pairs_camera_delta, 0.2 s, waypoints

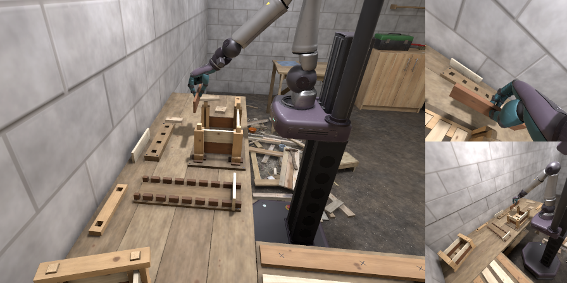R -65 -209 1115, -13 85 52, -98 -18 5, 5, tips 15 36 125, 24 56 126, 6 57 125, -10 43 56, -22 42 51. Base. Camera 606, 3 -86 -51

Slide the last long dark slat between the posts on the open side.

position x=+4 y=+5 z=-13 rotation rx=+0.0 ry=+0.0 rz=-0.1 grip=-5 thumb thumb_x=+2 thumb_y=+13 thumb_z=-4 index index_x=-2 index_y=-8 index_z=-3 middle middle_x=+0 middle_y=-4 middle_z=-2 ring ring_x=+0 ring_y=+0 ring_z=-1 little little_x=+1 little_y=-1 little_z=+0 | base forward=+0 left=+0 turn_left=+0.0
